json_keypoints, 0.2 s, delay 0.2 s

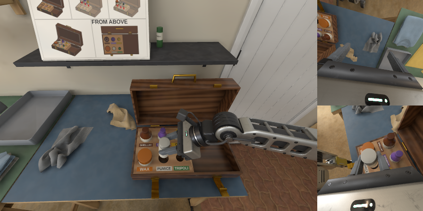R 323 -18 160, 9 73 -67, 99 -12 1, 38. L 292 385 382, 0 0 -100, -3 100 0, 110. Base. Head 0 45. Camera 121 0 559, 71 0 -71, 0 -100 0
{"right": {"points": [311.8, -106.4, 240.4, 294.3, -14.7, 159.6, 351.9, -21.7, 160.1]}, "left": {"points": [291.5, 386.0, 502.1, 289.9, 450.5, 381.8, 293.2, 320.5, 382.3]}, "base": [0.0, 0.0, 0.000], "head": [0.001, 0.787]}

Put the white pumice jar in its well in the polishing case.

{"right": {"points": [311.5, -107.0, 207.2, 296.4, -15.6, 126.4, 349.6, -22.1, 126.9]}, "left": {"points": [291.4, 386.0, 502.0, 289.8, 450.4, 381.7, 293.1, 320.5, 382.3]}, "base": [-0.1, 0.0, 0.000], "head": [0.001, 0.785]}
